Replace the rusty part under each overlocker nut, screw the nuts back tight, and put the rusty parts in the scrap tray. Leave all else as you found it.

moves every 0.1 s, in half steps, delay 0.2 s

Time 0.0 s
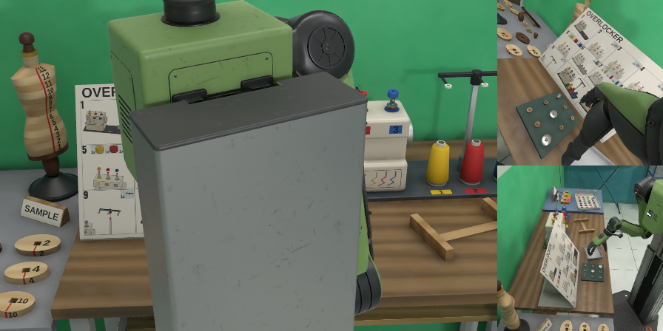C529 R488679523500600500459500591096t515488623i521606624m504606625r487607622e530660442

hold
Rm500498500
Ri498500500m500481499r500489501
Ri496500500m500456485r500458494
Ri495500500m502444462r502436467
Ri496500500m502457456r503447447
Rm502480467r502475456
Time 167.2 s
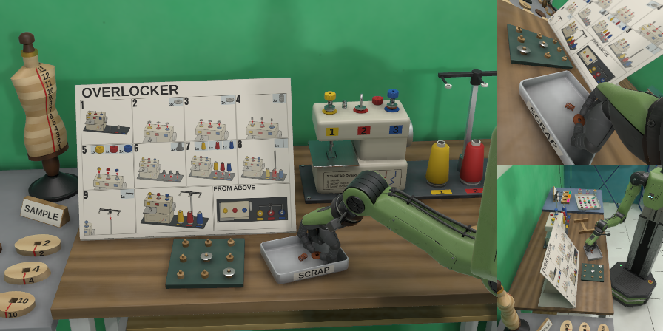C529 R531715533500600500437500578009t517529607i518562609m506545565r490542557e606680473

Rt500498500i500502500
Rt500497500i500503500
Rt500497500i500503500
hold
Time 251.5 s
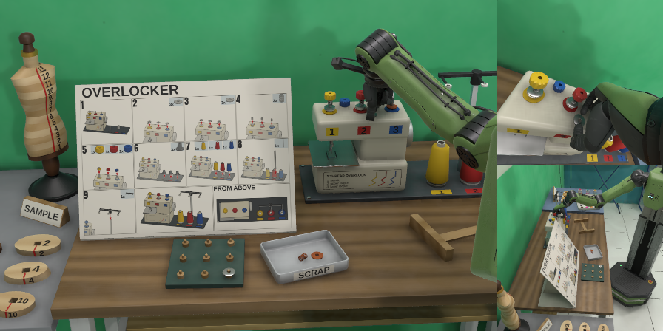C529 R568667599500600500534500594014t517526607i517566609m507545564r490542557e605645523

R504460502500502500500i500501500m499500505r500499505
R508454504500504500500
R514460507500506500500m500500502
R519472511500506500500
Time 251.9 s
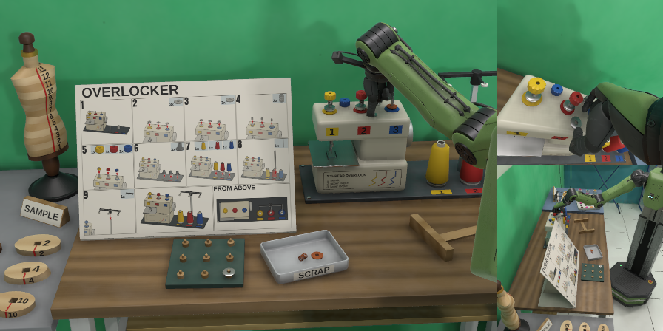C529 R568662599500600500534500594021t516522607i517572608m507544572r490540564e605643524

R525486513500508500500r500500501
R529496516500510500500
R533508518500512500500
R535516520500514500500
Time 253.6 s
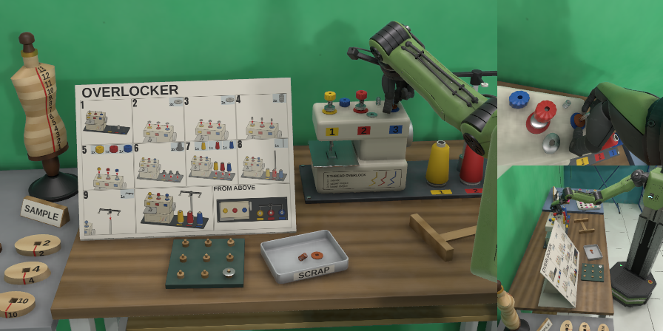C529 R581665606500600500549500587021t516522607i517572608m507544574r490540566e609640526

Ri500495500
Rt500501499i500495500
Rt500502500i500495500
Rt500503500i501495500
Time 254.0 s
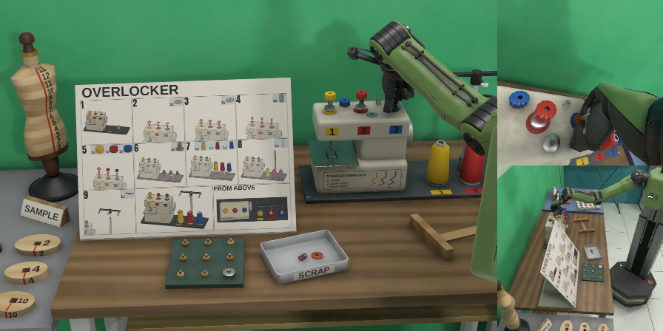C529 R581665606500600500549500587013t517527607i518565608m507544574r490540566e609640526

Rt500504500i500497500
Rt500504499i500500499
Rt500501498i500497498r500500499
Rt500503498i501495497m500500497r500500497
hold
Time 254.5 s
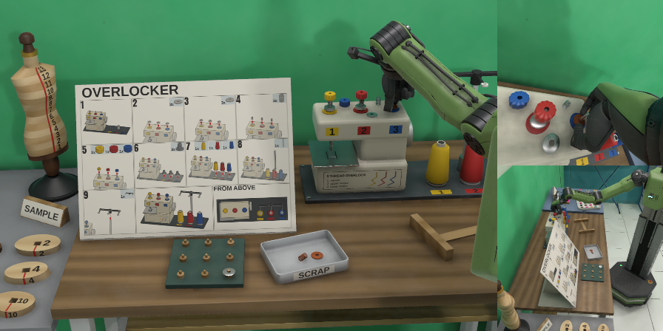C529 R581665606500600500549500587009t517529607i518563609m507544574r490540566e609640526

Ri501494498m500500497r500500497
Rm500500497r500500497
Rm500500497
Rm500500497r500500497
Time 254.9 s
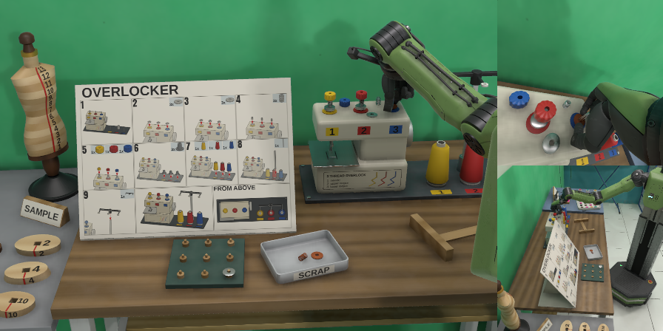C529 R581665606500600500549500587009t517529607i518563608m507544571r490540563e609640526

hold
Rm500500497r500501498
hold
R500502500
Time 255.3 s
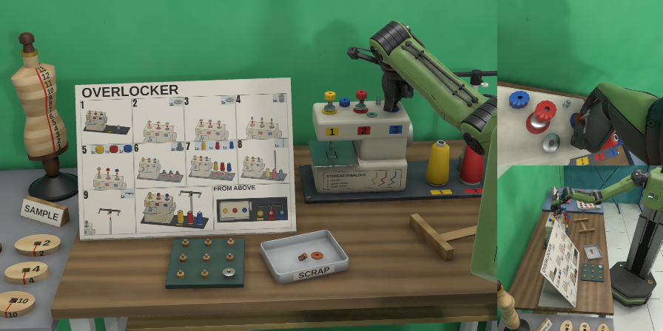C529 R581665606500600500549500587009t517529607i518563609m507544568r490540560e609640526

Rm500501498r500501499
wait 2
R500492500
R500482500
R500468502
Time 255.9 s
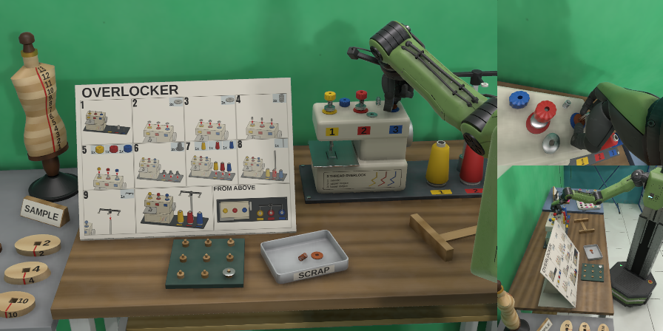C529 R581665606500600500549500587010t517529607i518563609m507545564r490542558e609640526

R500462500500498500500
R498460500
R498462498500498500500
R494466494500496500500
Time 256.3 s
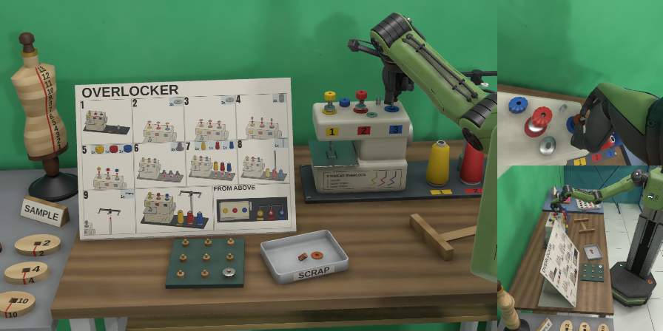C529 R581660607500600500549500587010t517529607i518563609m507545564r490542558e608638527

R487472485
R470486464500492500500
R453502445500488500500
R440522428500482500500
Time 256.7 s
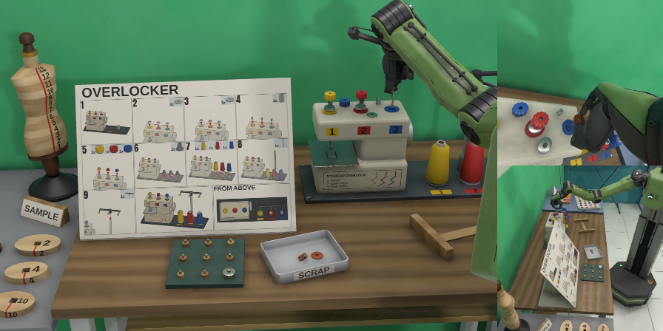C529 R580653605500600500547500588010t517529607i518563609m507545564r490542558e608636528

R434530420500478500500
R433538418498472500500
R430540420498468500500
R432542422498464500500
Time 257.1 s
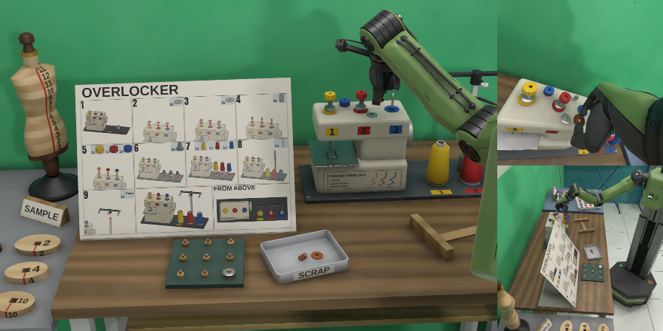C529 R569656592500600501537499593010t517529607i518563609m507545564r490542558e606644523

R434542424500462500500
R438542428500462500500
R440542432498462500500
R442542435498460500500
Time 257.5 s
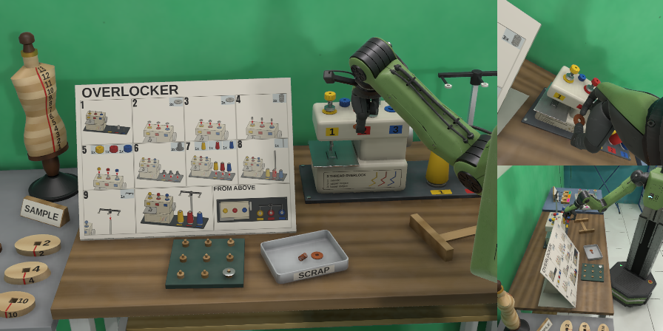C529 R556665576500600500513500599010t517529607i518563609m507545564r490542558e604655515

R444542435500460500500
R446544437500462502500
R446544437500462502500
R444546437500462500500
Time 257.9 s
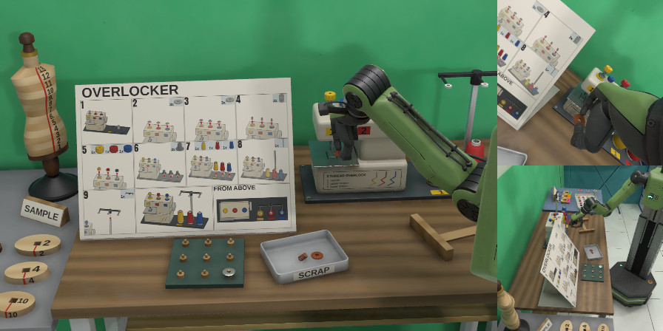C529 R544673562501600500484500599010t517529607i518563609m507545564r490542558e602664505

R444546435500460500500
R444550435498462500500
R444554433500462500500
R444560433500462500500
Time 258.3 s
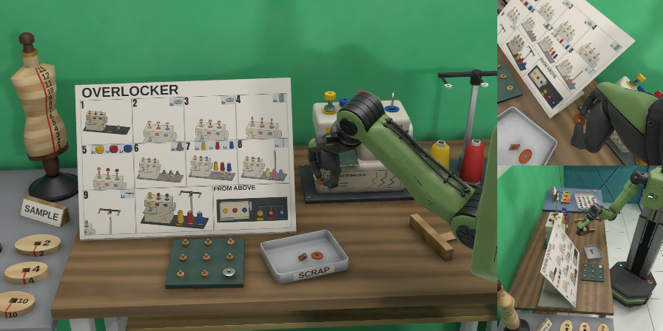C529 R533682550500600500458500591010t517529607i518563609m507545564r490542558e598671494

R444566433500462500500
R447568439500468500500
R457566447500474500500
R472554466500484502500
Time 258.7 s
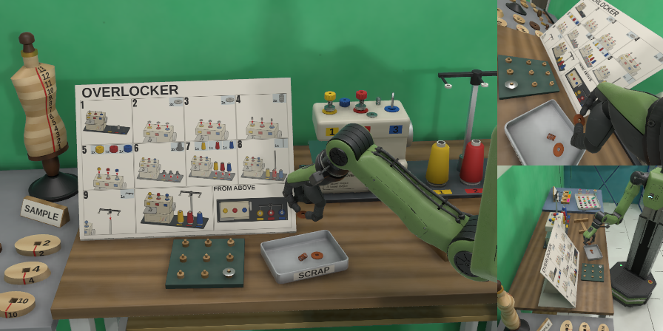C529 R522694536500600500435500576010t517529607i518563609m507545564r490542558e594676481

R487540481500492502500
R494526492
R498514498
R500508500500500500500
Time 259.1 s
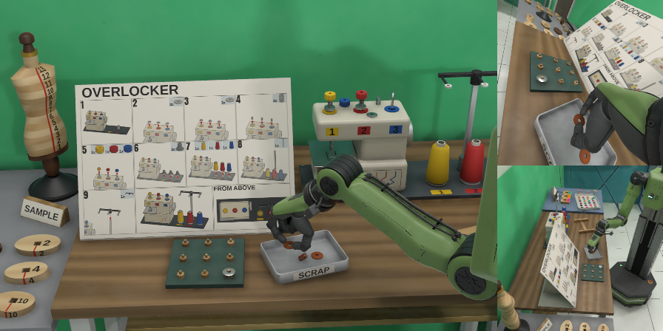C529 R516706529500600500426500567010t517529607i518563609m507545564r490542558e592678473

R500502500
hold
hold
hold
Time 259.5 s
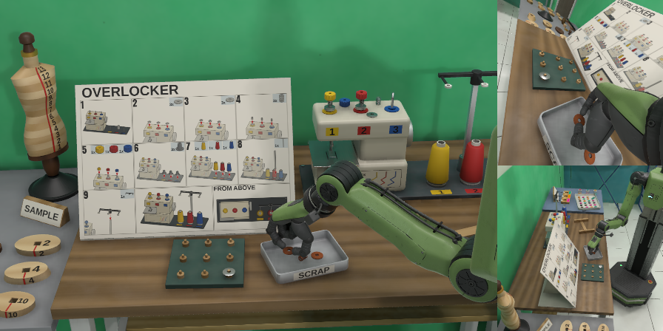C529 R516708528500600500425500566010t517529607i518563609m507545564r490542558e593678472

hold
R500498500
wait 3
R502506500
R502514498
R502524498
R500528498
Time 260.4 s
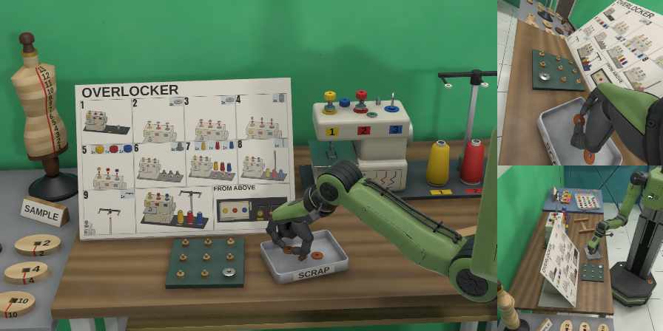C529 R516708529500600500425500567010t517529607i518563609m507545564r490542558e593678472

R500524500
R500518500
R500512500
R500508500
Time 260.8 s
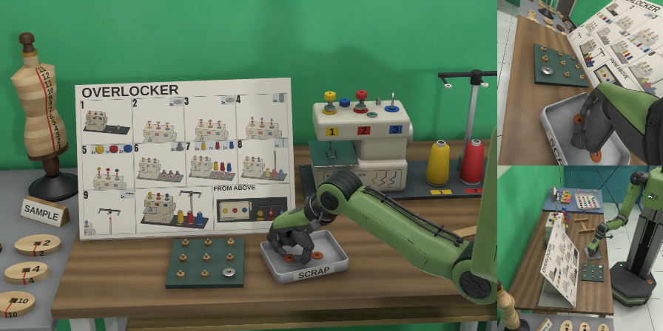C529 R516713528500600500425500566010t517529607i518563609m507545564r490542558e594678471

R500504500
hold
hold
Rt500502499i501497499
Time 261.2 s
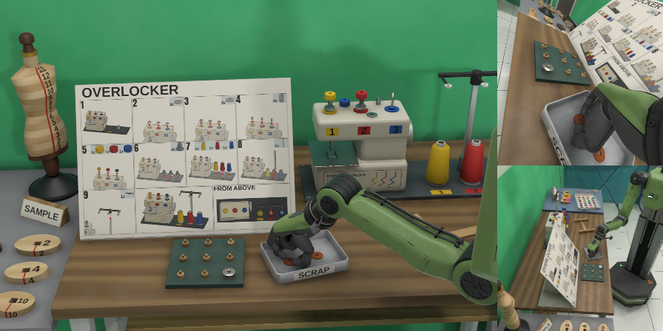C529 R516715528500600500425500566010t517529607i518563609m507545564r490542558e594678471

Rt500500501i500499500
Rt500498500i500502500
Rt500497500i500503500
R500502500t500497500i500504500
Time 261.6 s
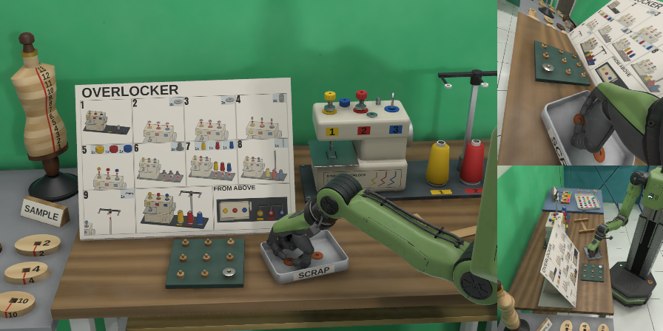C529 R516715528500600500425500566010t517529607i518563609m507545564r490542558e594678471

Rt500499499i499503499m500499504r500499503
hold
Ri499502500
Ri500501500
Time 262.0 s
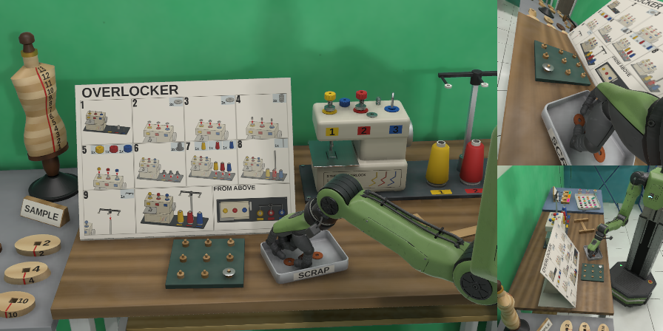C529 R516715528500600500425500566014t517526607i518566608m507545565r490542558e594678471

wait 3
R500494500
R500484500
R498468500t500501500m500500502r500500502
R496456498i500499500m500500504r500500503
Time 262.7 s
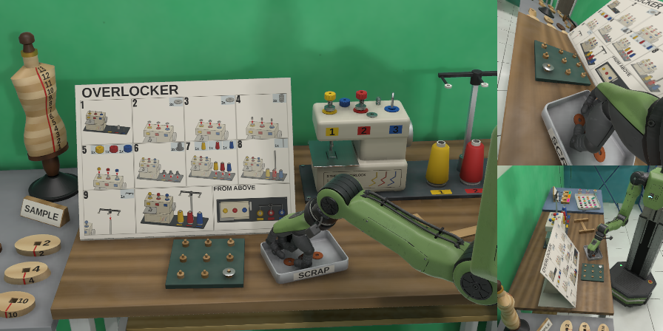C529 R516715528500600500425500566014t517526606i517567608m507544568r490541561e594679471

R482452493500494500500m500500505r500500504
R459458484500486498500
R433468474500478498500m500500502
R414478465500472500500m500500501r500500501
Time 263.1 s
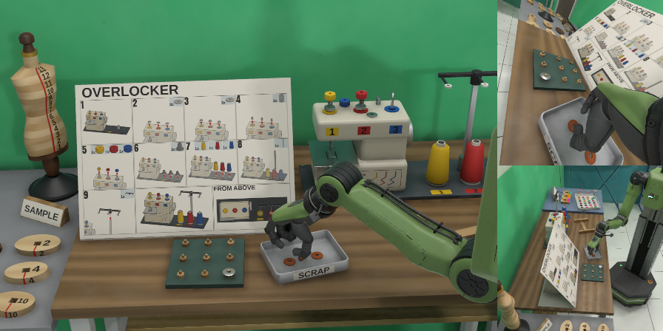C529 R515707528500600500425500566013t517527606i517567608m507544571r490541564e592678472

R406488463500470500500
R406496463500472500500
R418506467500478500500
R437514472500484502500m500500501
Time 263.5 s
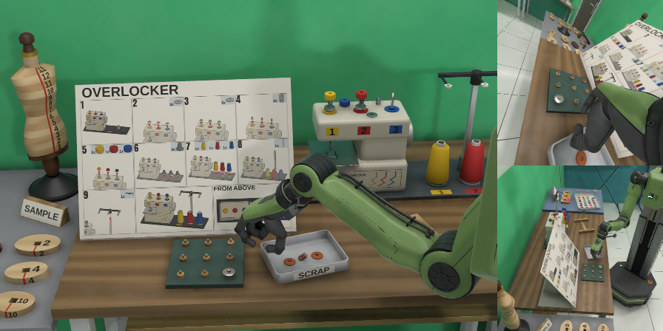C529 R499702522500600500414500551012t517528606i517566608m507544573r490541566e578674471

R463516482500490502500
R482514491
R494508498
R498504500500500500500
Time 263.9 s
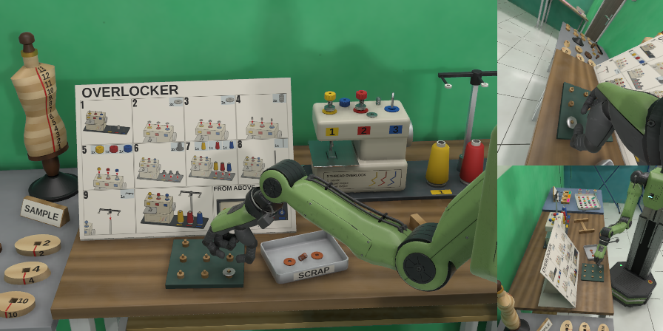C529 R486704517500600500408500540012t517528606i517566608m507544574r490541566e569669469

hold
hold
hold
hold
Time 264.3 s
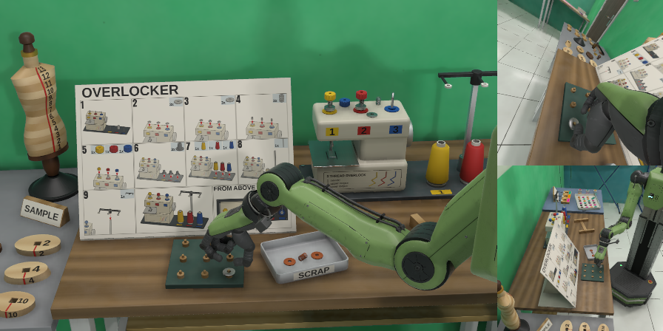C529 R485706516500600500408500539012t517528606i517566608m507544574r490541566e568669469

R500508498t499495500i499505500
R500518498
R500526498
R500524500t500498500
R500520500
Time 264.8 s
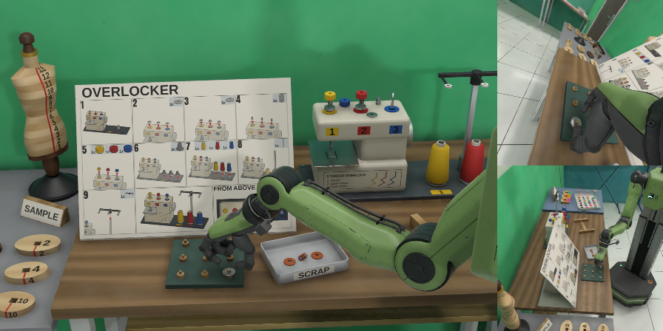C529 R485708516500600500408500539019t517523606i517571608m507544574r490541566e568669469

R500512500
R500506500
hold
hold
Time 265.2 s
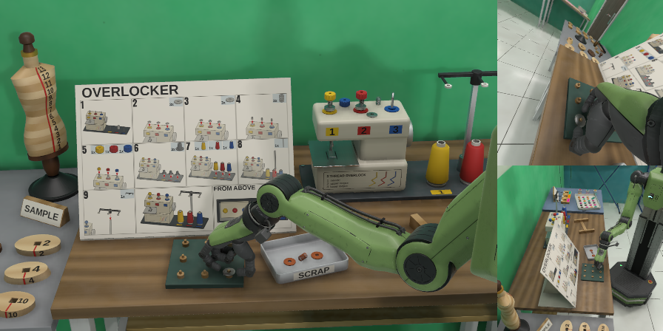C529 R485711516500600500408500539020t517522606i517571608m507544574r490541566e569669469

hold
Rt501505500i501495500
hold
Ri501495500
Rt500502500i500495500
Rt500501500i501495500
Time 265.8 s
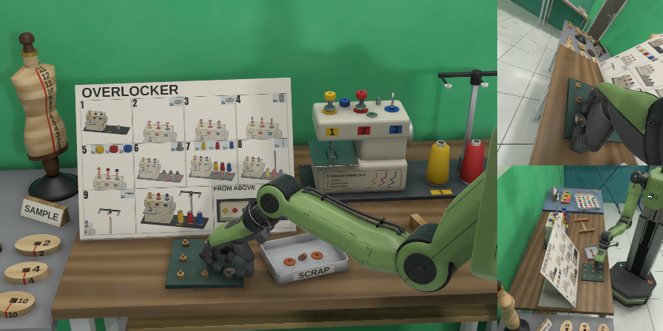C529 R485711516500600500408500539015t517526606i517568608m507544574r490541566e569669469

Rt500501500i501495500
Rt500503500i501495500
Rt500504500i499500500
Rt500501499i500498499
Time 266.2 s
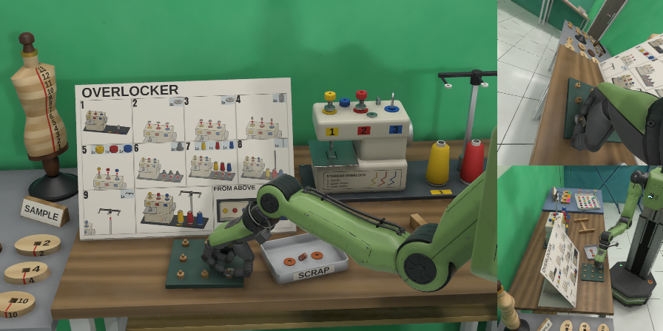C529 R485711516500600500408500539010t518528607i518563608m507544574r490541566e569669469

Rt500503498i500496497m500500497r500500498
Rr500500497
Rt500504498i501495498m500500497
Rm500500497r500500497
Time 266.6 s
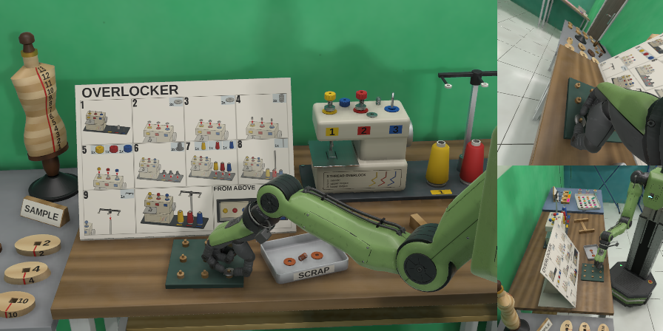C529 R485711516500600500408500539009t517529607i518562608m507544574r490541565e569669469

Rm500500497r500500497
Rm500500497
Rm500500497r500500497
R500500500
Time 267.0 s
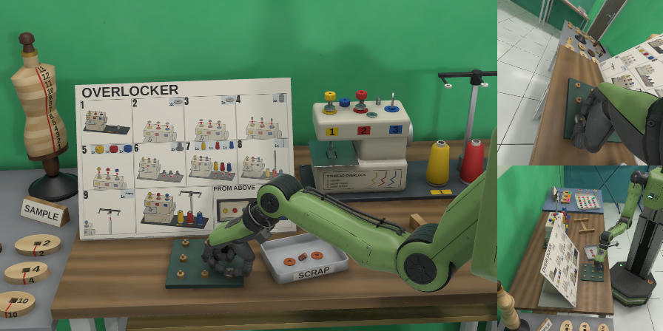C529 R485711516500600500408500539009t518529607i518563608m507544570r490541561e569669469

R500490500m500500497r500501498
R500478500
R504460504
R512448509500502500500
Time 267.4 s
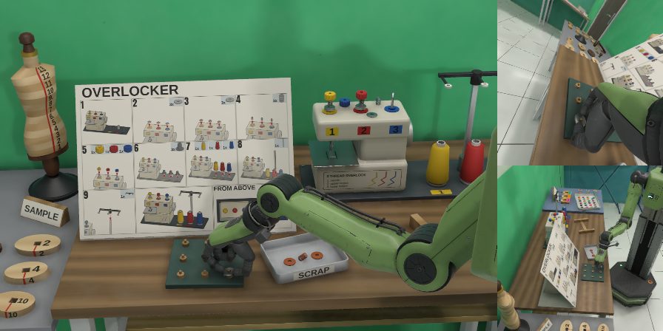C529 R485711516500600500408500539009t518530606i518563609m507544567r490541559e569669469

R531438522500510500500
R554434535500518500500
R571438548500526500500
R579442555500530500500
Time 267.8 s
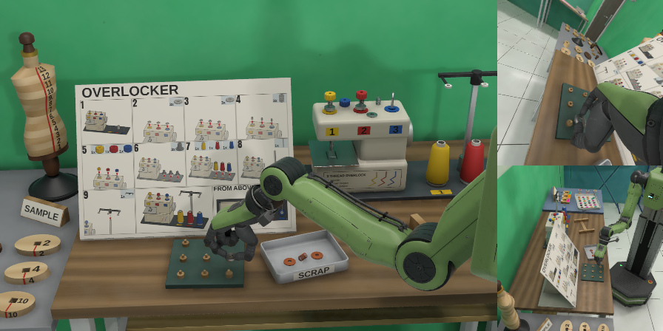C529 R488701518500600500409500542008t518530606i518563609m507544565r490542558e569669470

R581446559500534498500
R581448561500536498500
R581452563500538498500
R579454563500538500500
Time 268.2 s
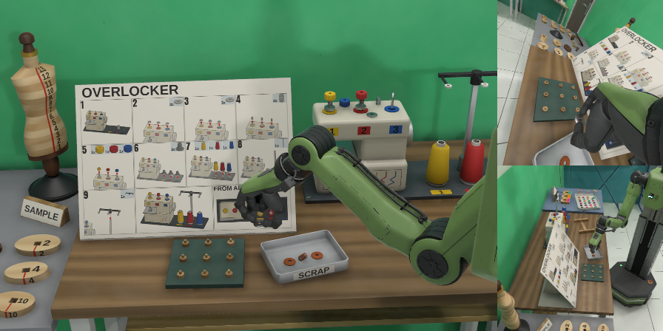C529 R503689528499600500419500559008t518530606i518563609m507544565r490542558e577671477

R577456560500540500500
R573460560500540500500
R569464560500538498500
R565464560500538498500
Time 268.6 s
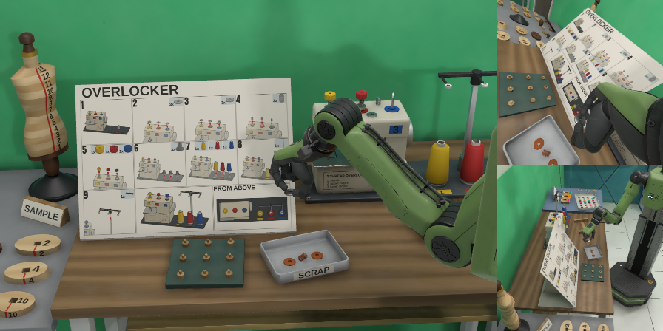C529 R519679541499600500438500579008t518530606i518563609m507544565r490542558e586671488

R565466558500540500500
R563468558500540500500
R563468558500538498500t499502499i501493497m500501499r500501499
R561468558500538498500
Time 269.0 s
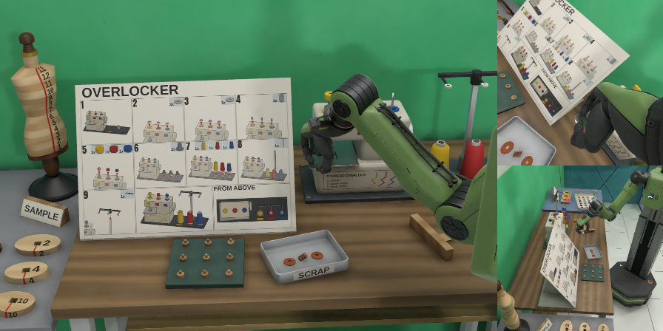C529 R532672553499600500463500593008t518530606i518563609m507544565r490542558e594666499

R561472558500540500500
R561472560500540500500
R561472562500538500500
R562470564500538498500
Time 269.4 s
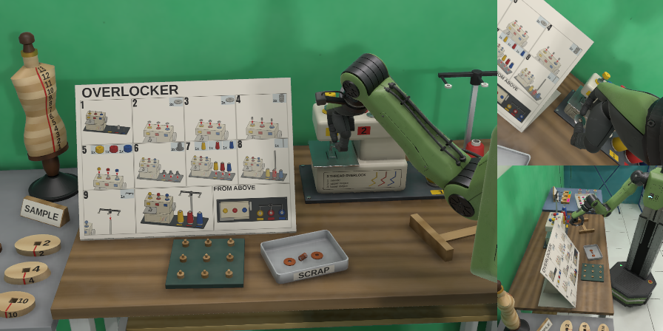C529 R545666564500600500490500599009t518530607i518562609m507545564r490543557e599660509

R564470570500538500500
R568470574502538500500
R570470578502538500500
R571472582500534500500
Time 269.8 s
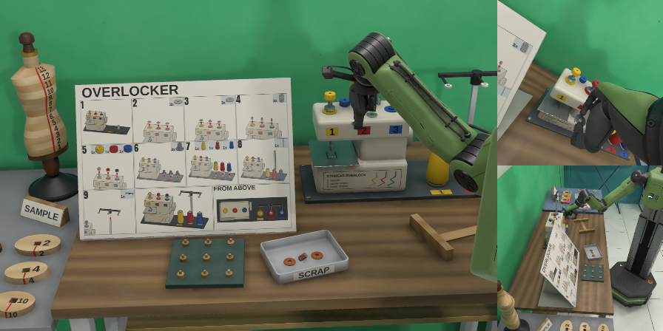C529 R557660578500600499518501598009t518529607i518562609m507545564r490543557e603652517

R571474584500528500500
R567480582500522498500
R556490569502514500500
R543500553502508500500
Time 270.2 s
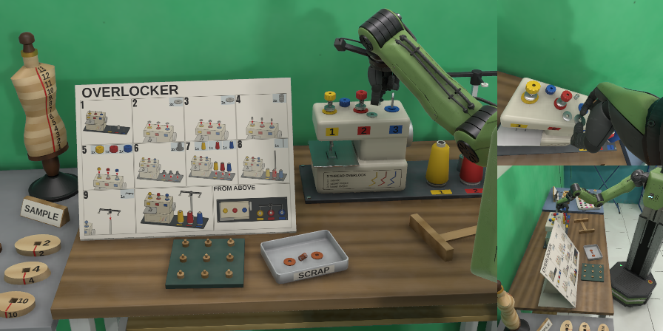C529 R571654595500600499541501591009t518529607i518562609m507545564r490543557e606642525

R524508529
R511508513
hold
R500502498500500500500
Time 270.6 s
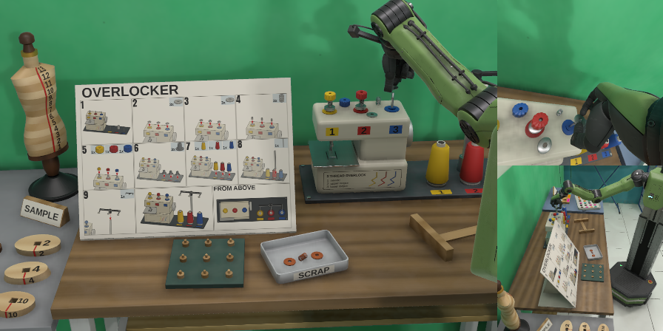C529 R580653606500600500548501588009t518529607i518562609m507545564r490543557e608636529

hold
hold
hold
R500506500
R500514500
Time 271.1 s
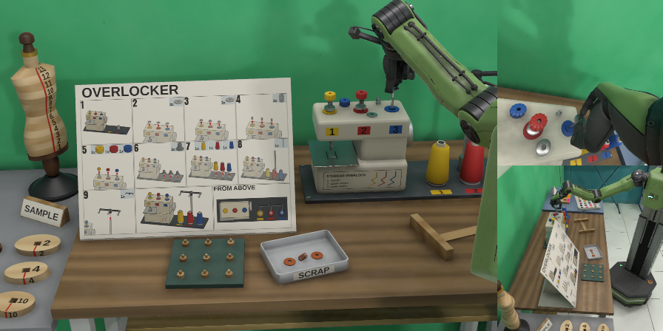C529 R581654606500600500548500588009t518529607i518562609m507545564r490543557e608636529

R500520500500502500500
R500520500
R500520498
R498520498
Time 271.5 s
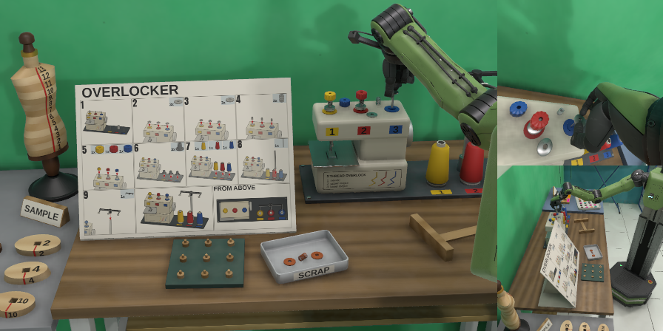C529 R581657607500600500548500587009t518529607i518562609m507545564r490543557e608637528

R498520500
R500520500
R500520500
R500520500500502500500
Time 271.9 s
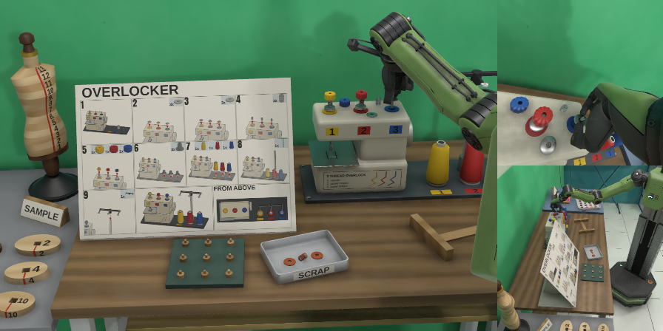C529 R580661607500600500549500587009t518529607i518562609m507545564r490543557e608638527

R500514500
R500510500
hold
hold
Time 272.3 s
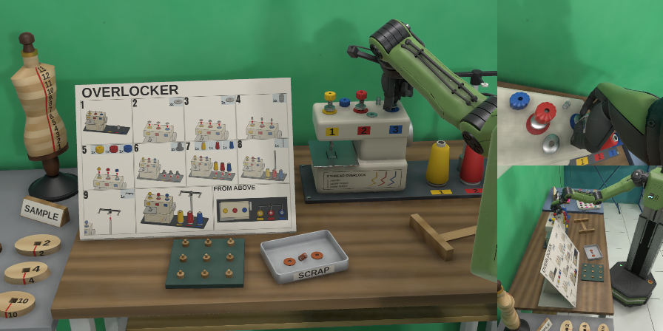C529 R581665607500600500549500587009t518529607i518562609m507545564r490543557e609640526

Ri501495498
Rt499501499i500498499
R500502498t500499500i500501500
Rt500497500i500502500
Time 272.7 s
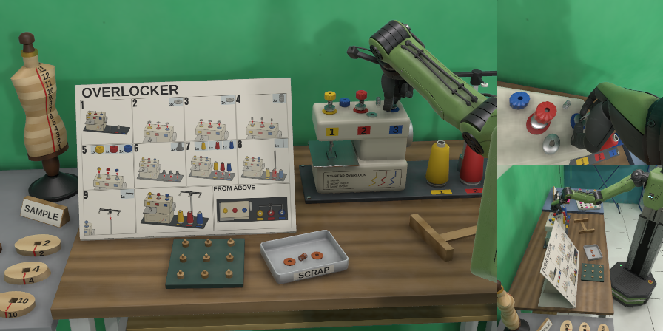C529 R581665607500600500549500587009t518529607i518562608m507545564r490543557e609640526

R500502500t500496501i500504500
Rt499495500i499505500
Rt499495500i499508500m500499504r500499504
Ri499506499m500500506r500499505
